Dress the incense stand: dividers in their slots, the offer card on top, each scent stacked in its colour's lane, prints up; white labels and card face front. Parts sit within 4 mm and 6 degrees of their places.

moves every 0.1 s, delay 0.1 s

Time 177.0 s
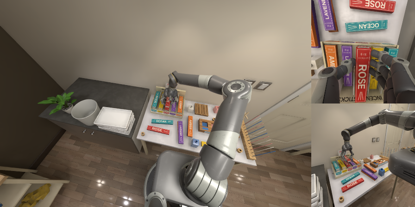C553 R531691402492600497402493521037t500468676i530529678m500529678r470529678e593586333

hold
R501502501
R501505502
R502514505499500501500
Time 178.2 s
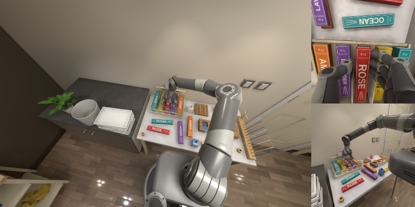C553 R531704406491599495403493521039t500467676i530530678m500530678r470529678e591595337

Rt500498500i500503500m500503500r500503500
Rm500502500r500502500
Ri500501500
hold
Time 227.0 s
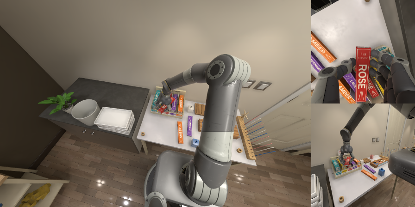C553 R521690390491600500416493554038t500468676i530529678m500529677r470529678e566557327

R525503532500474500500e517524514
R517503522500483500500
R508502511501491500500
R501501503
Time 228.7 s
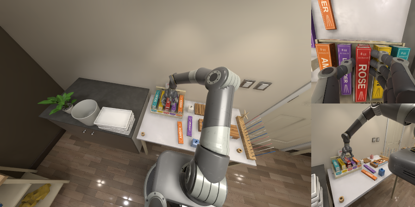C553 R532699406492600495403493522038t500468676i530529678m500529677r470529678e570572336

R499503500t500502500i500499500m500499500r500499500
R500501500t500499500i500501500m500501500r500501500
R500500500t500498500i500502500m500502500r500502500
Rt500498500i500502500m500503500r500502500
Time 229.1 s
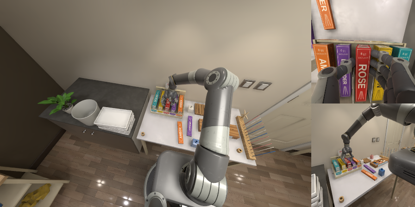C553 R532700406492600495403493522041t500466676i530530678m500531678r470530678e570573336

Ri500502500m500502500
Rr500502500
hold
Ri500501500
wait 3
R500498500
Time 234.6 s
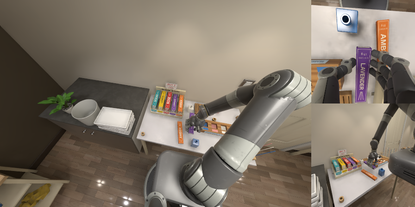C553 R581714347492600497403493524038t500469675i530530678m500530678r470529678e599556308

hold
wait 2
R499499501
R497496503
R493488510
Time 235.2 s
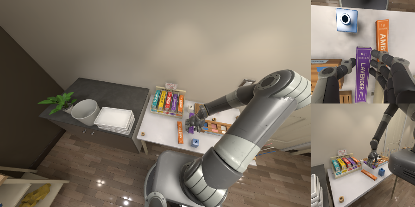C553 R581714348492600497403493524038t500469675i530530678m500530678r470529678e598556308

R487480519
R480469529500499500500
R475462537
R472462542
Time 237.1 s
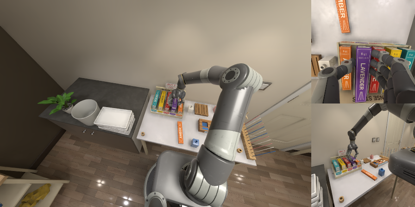C553 R546691399491600497403492521038t500469675i530530678m500530678r470529678e579563327

R502503503
R503509506499499501500
R504514507498499502500
R503515506
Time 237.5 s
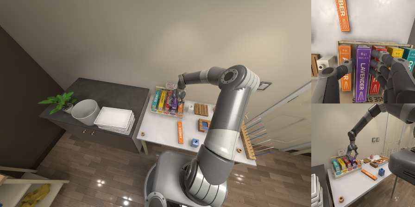C553 R547695401490599495402491520038t500469675i530530678m500530678r470529678e580567329

R500513503
R498510501
R499507500500500500500t500505499m500497499r500496499
R500503500t500502500i500499500m500499500r500499500
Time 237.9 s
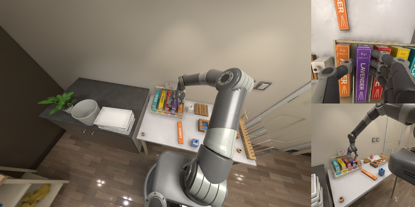C553 R547700402489599494403491520038t500469675i530530678m500530677r470529678e580571332

R500501500t500499500i500501500m500501500r500501500e503502500
Rt500498500i500502500m500503500r500502500e503502500
Ri500502500m500502500r500502500
hold
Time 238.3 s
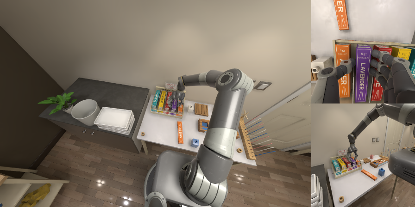C553 R547700402489599494403491520042t500467676i530532678m500532678r470531678e581571332

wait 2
Rt500498500i500502500m500501500r500502500
hold
Ri500501500
Rm500501500
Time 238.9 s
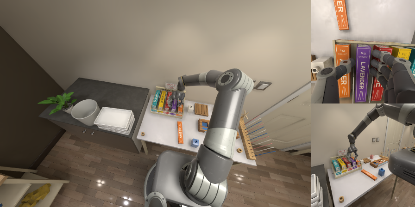C553 R547700402489599494403491520045t500465676i530534678m500533678r470533678e581571332

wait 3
R500498499
R500494498
R501490496t500497500i500502500m500502500r500503500
R502486487m500503500
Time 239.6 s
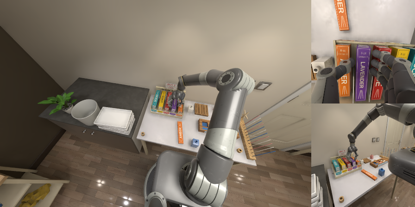C553 R547698401489599494403491520046t500464676i530534678m500534678r470534678e581569330

R504484475500499500500i500502500
R506488458500498500500t500498500
R508494445501497499500
R509498439501497499500
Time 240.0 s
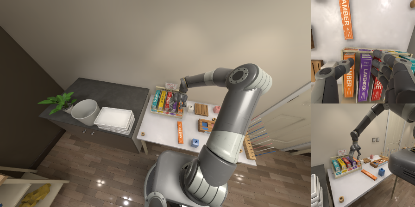C553 R550693384490599495402491518051t500462676i530536678m500536678r470536678e584557320

R509501438500497500500
R509508439499497500500
R508516441500496499500
R508525444500496499500
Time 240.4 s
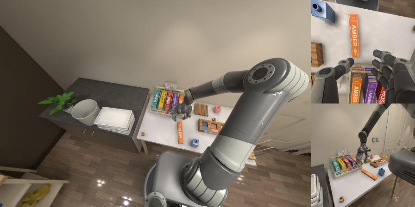C553 R554696357491600496401492512052t500461676i530536678m500536678r470536678e584547308

R507530447500497500500
R507532452500497500500
R507531458500498499500
R504524469500498499500
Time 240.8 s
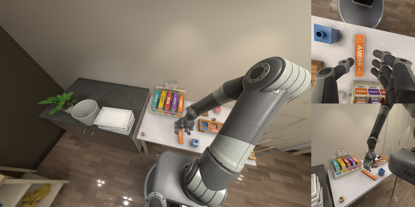C553 R557710335492600497401492508052t500461676i530536678m500536678r470536678e581548312

R502515481
R501508492
R501503498
hold
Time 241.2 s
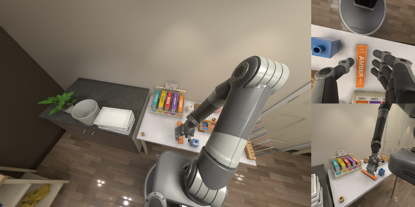C553 R558715330492600496401492507052t500461676i530536678m500536678r470536678e577549315

R500500500
hold
hold
hold
R500502501
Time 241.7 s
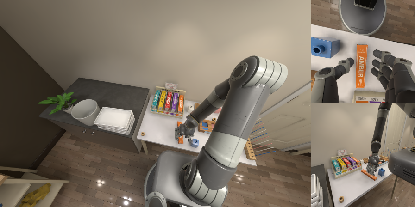C553 R558715330492600496401493507052t500461676i530536678m500536678r470536678e577549316

R500506501
R500516501
R500524501
R501525501500501500500
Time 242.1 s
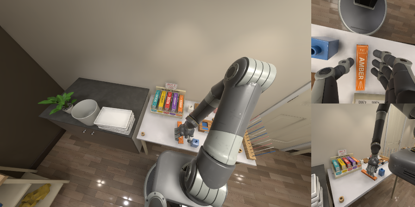C553 R558721331492600496401492507052t500461676i530536678m500536678r470536678e573555323

R501521501
R501516499
R500511500t500504500i500496500m500496500r500495500
R499506501t500505500i500495500
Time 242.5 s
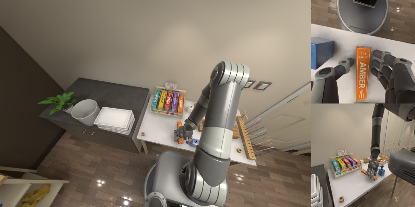C553 R558729331492600496401492508050t500462676i530535678m500536678r470535678e567561330

R500502500m500496500r500494500
Rt500505500i500495500m500496500r500495500
Rt500505500i500496500m500496500
Rt500501500m500496500r500499499
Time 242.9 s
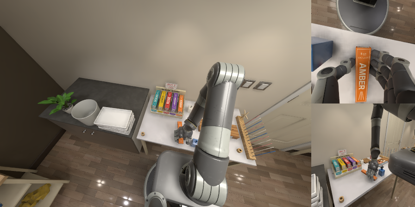C553 R558730331492600496401492508041t500467676i530530678m500531678r470530678e566562331

Rt500502499i500500499m500501500r500498499
Rt500505499i500499500m500500499r500497499
R500499500t500508498i500497499m500499499r500495499
R500496500
R500488500i500496499m500497500r500495499
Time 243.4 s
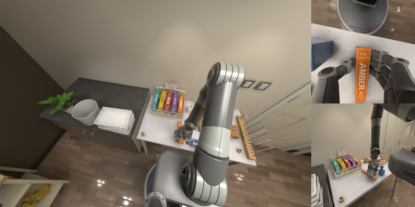C553 R558729331492600496401493508039t500468675i530530678m500530677r470529678e566561330

R500479500
R501471500
R501469500i500496499r500495499
R500478500
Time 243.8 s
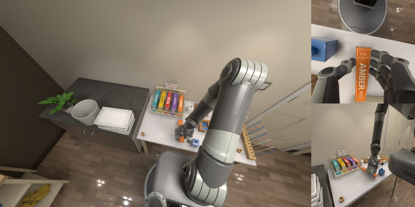C553 R558717331493600497401493508038t500468675i530530678m500530678r470529678e575551319

R499490500
R499497500
hold
hold
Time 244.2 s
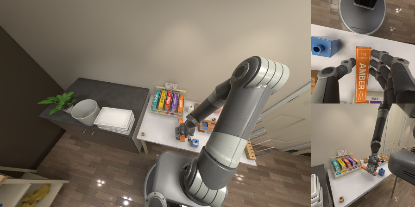C553 R558714331492600496401493508038t500468675i530529678m500530677r470529678e578549315

hold
hold
hold
R500499501
R500496502
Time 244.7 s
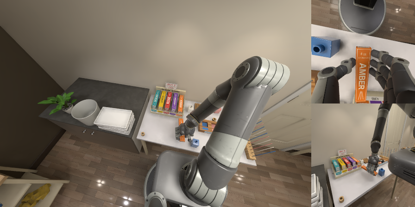C553 R558714331492600496401492508038t500468675i530529678m500529677r470529678e578549315

R501487508
R501476514500501500500
R502464522500502500500
R502458530500503500500
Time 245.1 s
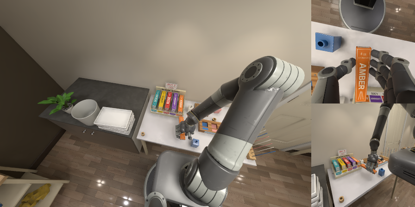C553 R558707335493600496401493509038t500468675i530529678m500529677r470529678e584544306

R502461538499503500500e513492478
R502469544499503501500
R503482552500503501500
R503492559500503501500
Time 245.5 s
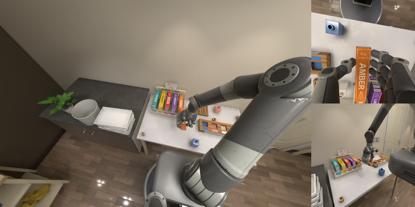C553 R559691353492600496401493514038t500468675i530529678m500529678r470529678e588544302

R503498562500503500500
R504501561500503500500
R504501558501503500500
R503501553501503500500
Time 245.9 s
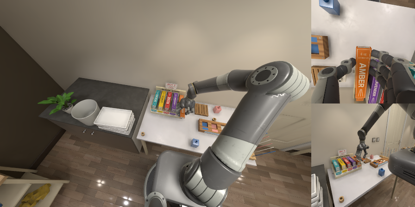C553 R561690380491600496402492518038t500468675i530529678m500529678r470529678e589555315

R502502540
R502503526
R501502512
R501501503501501499500
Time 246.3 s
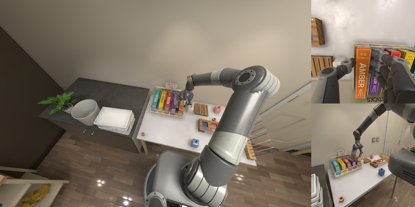C553 R562691395491600496402492520038t500468675i530529678m500529678r470529678e588562321

hold
R500500500
hold
hold
hold
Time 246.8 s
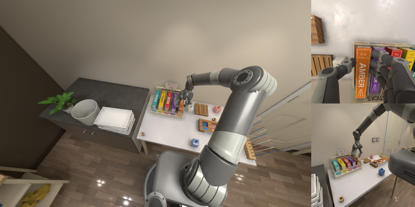C553 R562691396492600497402493521038t500468675i530529678m500529678r470529678e587562322

R500501501501500500500
R501503502502500500500
R503508505503499499500
R504514506504499499500
R501516505503500499500
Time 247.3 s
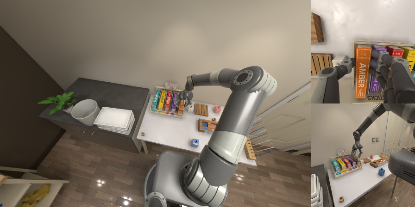C553 R563694398493600500402493520038t500468675i530529678m500529678r470529678e588564323

R499514502
R499509501
R500506500t500505499i500497500r500497500
R500504500t500502500i500499500m500499500r500499500
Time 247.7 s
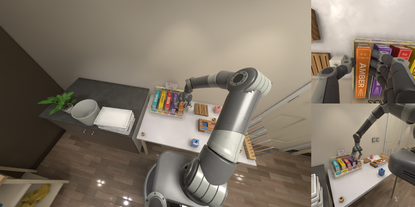C553 R563699399493600502402493520038t500468675i530529678m500529678r470529678e587566325

Rt500499500i500501500m500501500r500501500
Rt500498500i500502500m500502500r500502500
Rt500498500m500502500
hold
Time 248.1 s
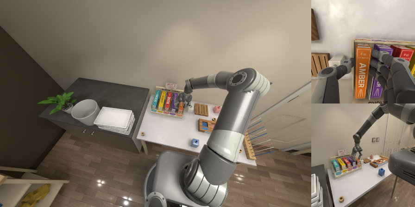C553 R563700399493600502402493520042t500466676i530531678m500531678r470530678e587566325

Rr500502500
Ri500501500m500501500
hold
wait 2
R500498500
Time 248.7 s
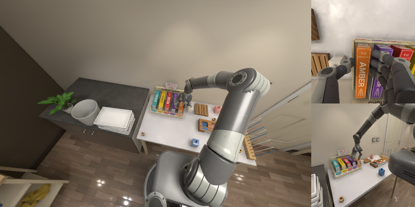C553 R563700399493600502402493520044t500466676i530532678m500532678r470532678e587566325

R499494500
R498487498t500496500i500504500m500504500r500504500
R494476494t500487500i500512500m500512500r500513500
R489466489500500499500t500482500i500517500m500517500r500517500e494476484
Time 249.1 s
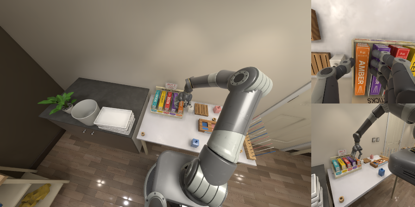C553 R561694397493600502402493520052t500462676i530537678m500537678r470537678e586562322

R481458483499500498500e488469480
R475455478499500497500e481465477
R472454476499500497500
R472456476498500497500
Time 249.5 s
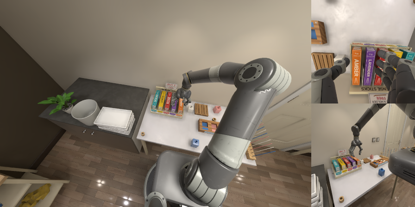C553 R553677390497600502402497520078t500448676i530549678m500549678r470549678e582551315

R477464480
R483474486499500499500
R492486492499500499500
R496494497
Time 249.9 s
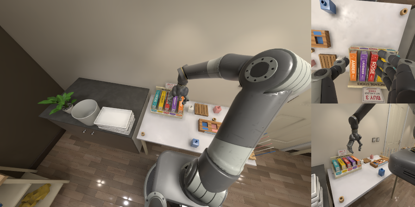C553 R544663382500600501402500520079t500447676i530550678m500550678r470550678e573539304

hold
hold
hold
hold
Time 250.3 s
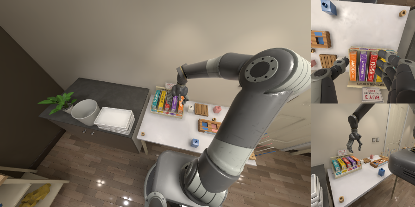C553 R544662382500600500402500520079t500447676i530550678m500550678r470550678e573539304

R500500500
hold
hold
hold
